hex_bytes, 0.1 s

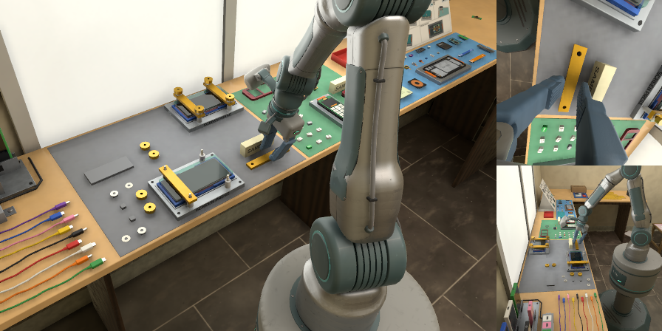R 97 727 854, -15 97 19, -59 -24 77, 26. Base. Camera 760, 4 68 73, 100 -6 0

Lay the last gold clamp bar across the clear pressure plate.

8017FA809800800800B5B800800800
